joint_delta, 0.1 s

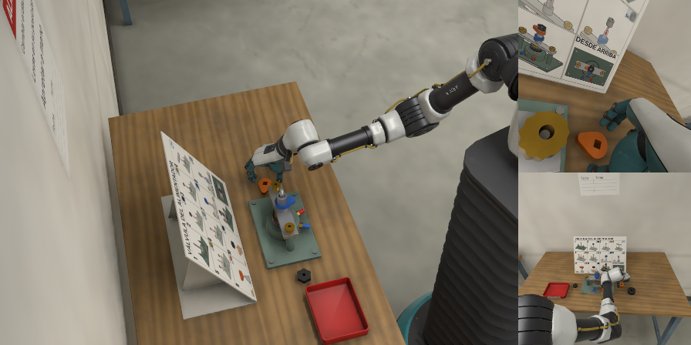R joints 12 30 72 4 -56 45, 476 -531 29, 2 0 -100, 71 -71 2, 56, tips 15 11 124, 24 83 125, 6 83 125, -10 41 59, -22 40 54. Torso joints 446. Base. Camera 1062 681 1562, -28 -61 -74, -88 48 -5

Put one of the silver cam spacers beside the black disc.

R497519588507406525493t500507500i500495500m500495500r500499507l501499505 B500500500
